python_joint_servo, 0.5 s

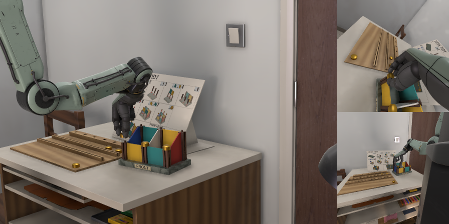R joints -32 9 93 38 -92 -73, 397 350 121, -1 3 -100, -34 94 3, 16, tips 20 38 148, 31 74 150, 8 73 150, -14 52 67. Torso joints 811. Base. Camera 451 -1491 581, 6 98 -21, 100 -6 -4
arm.servo_j([-0.553, 0.163, 1.624, 0.661, -1.611, -1.276])
arm.gripper.move(0.016)
arm.move_thumb(0.020, 0.038, 0.148)
arm.move_index(0.031, 0.074, 0.150)
arm.move_middle(0.008, 0.073, 0.150)
arm.move_ring(-0.014, 0.052, 0.067)
torso.move(0.811)
base.move(0.000, 0.000, 0.000)

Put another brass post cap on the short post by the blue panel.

arm.servo_j([-0.557, 0.175, 1.581, 0.659, -1.580, -1.294])
arm.gripper.move(0.001)
arm.move_thumb(0.022, 0.055, 0.143)
arm.move_index(0.029, 0.064, 0.147)
arm.move_middle(0.007, 0.065, 0.147)
